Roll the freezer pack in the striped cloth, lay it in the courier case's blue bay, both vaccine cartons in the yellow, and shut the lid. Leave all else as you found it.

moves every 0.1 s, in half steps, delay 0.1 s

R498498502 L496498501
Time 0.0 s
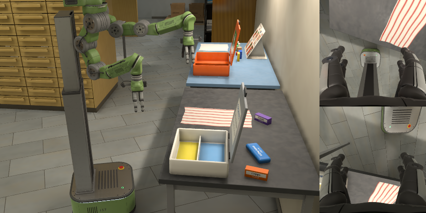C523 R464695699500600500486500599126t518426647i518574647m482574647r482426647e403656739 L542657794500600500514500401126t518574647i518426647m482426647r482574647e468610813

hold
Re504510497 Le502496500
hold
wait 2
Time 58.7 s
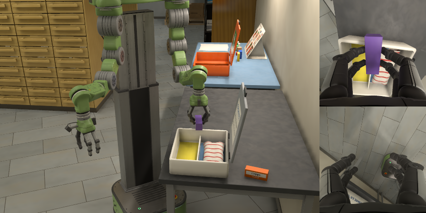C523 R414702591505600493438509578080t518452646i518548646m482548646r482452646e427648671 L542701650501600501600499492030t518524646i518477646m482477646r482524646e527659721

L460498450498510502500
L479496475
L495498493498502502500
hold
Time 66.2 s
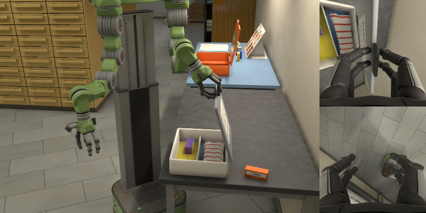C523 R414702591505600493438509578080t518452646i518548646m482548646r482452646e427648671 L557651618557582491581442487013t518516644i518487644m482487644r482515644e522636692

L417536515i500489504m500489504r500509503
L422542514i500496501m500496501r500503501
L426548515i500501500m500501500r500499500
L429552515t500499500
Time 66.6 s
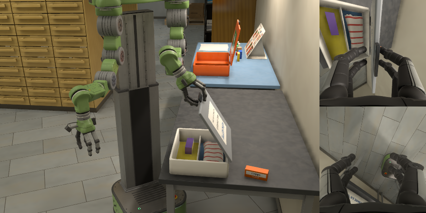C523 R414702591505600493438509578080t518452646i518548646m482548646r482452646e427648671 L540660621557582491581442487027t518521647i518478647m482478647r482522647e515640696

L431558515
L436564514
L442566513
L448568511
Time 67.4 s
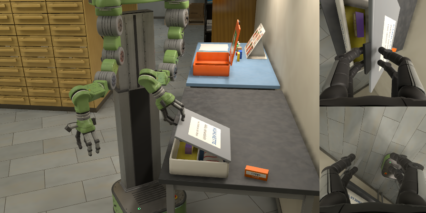C523 R414702591505600493438509578080t518452646i518548646m482548646r482452646e427648671 L517687624557582492580442487024t518520647i518480647m482480647r482520647e507649702

L477558507
L481558506
L483558506
L487554506
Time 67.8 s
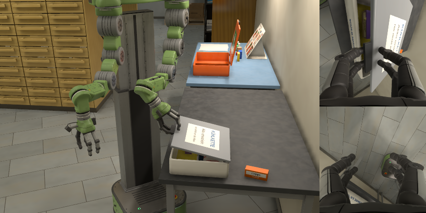C523 R414702591505600493438509578080t518452646i518548646m482548646r482452646e427648671 L513700625557582492581442487024t518520647i518480647m482480647r482520647e505651703

L489548505
L494540503
L496532503
L498516504
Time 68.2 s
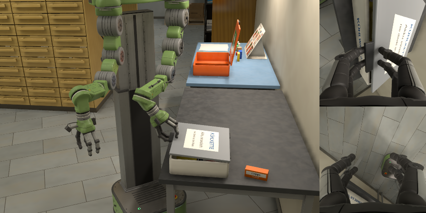C523 R414702591505600493438509578080t518452646i518548646m482548646r482452646e427648671 L511709625557582491581442487025t518520647i518480647m482480647r482521647e504652703

L499504504
hold
Li500500499m500500499
L498498504t500503500i500498499m500498499r500501499
L485496506t500509500i500491499m500491499r500508499
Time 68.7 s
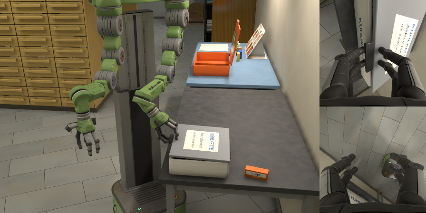C523 R414702591505600493438509578080t518452646i518548646m482548646r482452646e427648671 L511710625557582491581442487026t518521647i518479647m482479647r482522647e504652703

L471490508t500504500i500496500m500496500r500503500
L463470507t500505500i500494500m500494500r500506500
L463448507t500508500i500491500m500492500r500509500
L471422506t500509500i500490500m500490500r500510500
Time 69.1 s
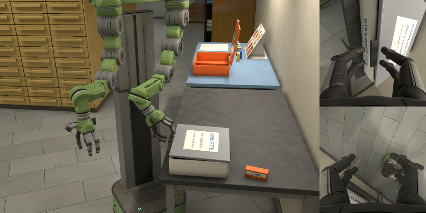C523 R414702591505600493438509578080t518452646i518548646m482548646r482452646e427648671 L505706626557582491581442487039t518528647i518473646m482473646r482527646e502651703

L483402506
L493390505t500503500
L499388506
L501388504
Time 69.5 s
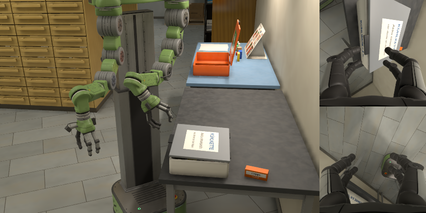C523 R414702591505600493438509578080t518452646i518548646m482548646r482452646e427648671 L501683627556582490581443487055t518536647i518464646m482464646r482536646e500646701

L502396502e494436487
L502434502e497448492
L502474502
hold
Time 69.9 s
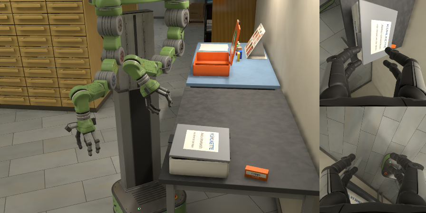C523 R414702591506600493438509578080t518452646i518548646m482548646r482452646e427648671 L501669627556582491581443487056t518536647i518464646m482464646r482536646e499637700

L502498502500500500500
hold
hold
B502499505
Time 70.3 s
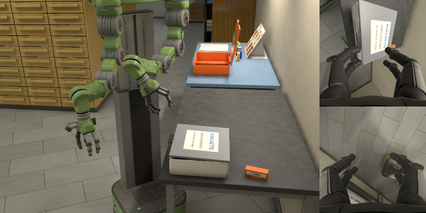C523 R414702591505600493438509578080t518452646i518548646m482548646r482452646e427648671 L501668627556582491581443487056t518536647i518464646m482464646r482536646e499637700

B505498513
B509496524
B512494533
B516493543
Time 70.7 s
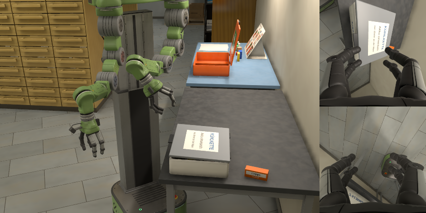C523 R424702585506600493433509574080t518452646i518548646m482548646r482452646e431648664 L508668626557582494582443492056t518536647i518464646m482464646r482536646e502637698

B519492551
L504500502 B522491558
B524489565
B526489571
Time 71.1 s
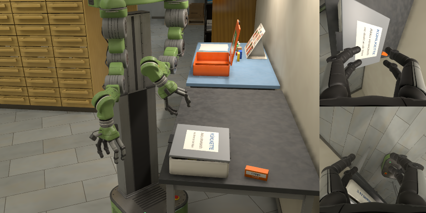C523 R452702569507600495422509562080t518452646i518548646m482548646r482452646e446648650 L528668624557582504582443505056t518536647i518464646m482464646r482536646e510637695

B528488576
B530488580
B531488583
B531488584
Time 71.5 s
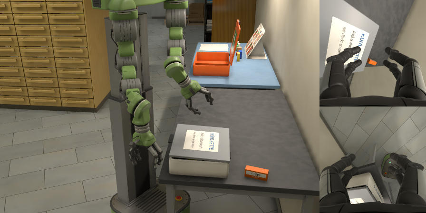C523 R493702557508600496410509543080t518452646i518548646m482548646r482452646e470648634 L555668627555582517578443524056t518536647i518464646m482464646r482536646e521637692

B531487584
B531487582
B530488580
B528489576
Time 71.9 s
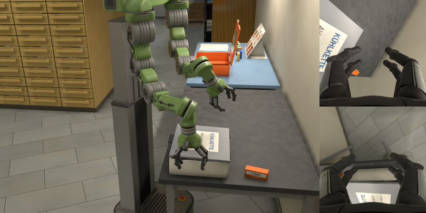C523 R534702554508600498403509522080t518452646i518548646m482548646r482452646e491648625 L580669636550582528572443540056t518536647i518464646m482464646r482536646e531637692

B526489572
B525489567
B522490560
B519492552
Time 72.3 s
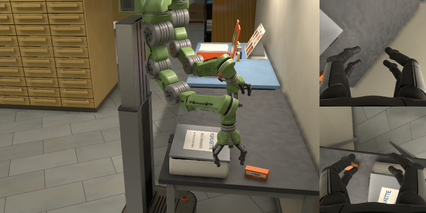C523 R577702560509600500400509500080t518452646i518548646m482548646r482452646e522648620 L603669651542582539561443555056t518536647i518464646m482464646r482536646e544637694

B516493544
B513494535
B509495526
B506497515
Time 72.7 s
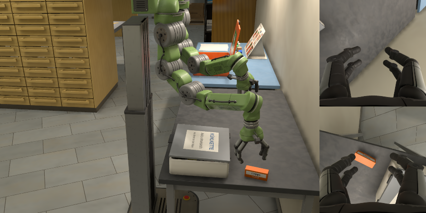C523 R595702566508600501401508490080t518452646i518548646m482548646r482452646e533648620 L612669659538582543555443561056t518536647i518464646m482464646r482536646e548637696

B502499506
hold
hold
hold
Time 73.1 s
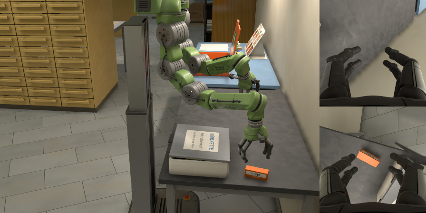C523 R598702568509600501401509488080t518452646i518548646m482548646r482452646e536648620 L612668660537582543554443562056t518536647i518464646m482464646r482536646e549637697

hold
hold
R503492506502530500500t500502500i500496500m500496500r500504500
R504488513502560502500t500507500i500490500m500490500r500510500
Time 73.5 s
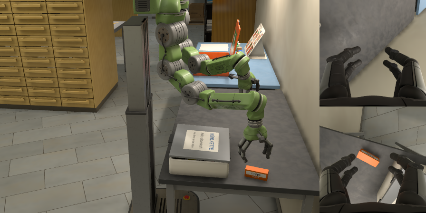C523 R598702568509600501400509496079t518452646i518547646m482548646r482453646e537648620 L613669660537582543554443562056t518536647i518464646m482464646r482536646e549637697

R504488515502572502500t500510500i500489500m500488500r500511500
R504490517502572502500t500509500i500495500m500494500r500505500
R504492515504572502500t500504500i500496500m500496500r500504500
R506492515504574502500i500496500m500496500r500504500
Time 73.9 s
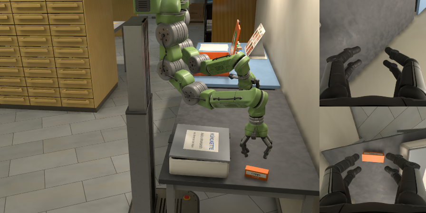C523 R599700571506600499412506546060t518463646i518539646m482538646r482462646e537649621 L613668661537582543554443562056t518536647i518464646m482464646r482536646e549637697

R506492513502574502500t500508499i500486498m500486498r500514498
R506494515502572502500t500503500i500496500m500496500r500504500
R506494515504572501500t500500501i500502501m500503501r500497501
R506492515504572501500i500506501
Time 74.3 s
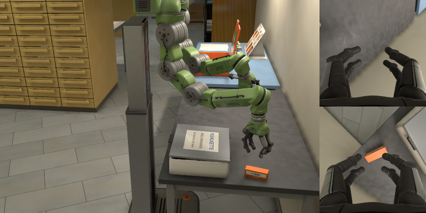C523 R601699573504600498448504585050t518466646i518532646m482532646r482468646e539650622 L613668660537582543554443562056t518536647i518464646m482464646r482536646e549637697

R504494513504572502500
R504496513504572502500t500499500
R502498512502574502500
R505500511502572502500
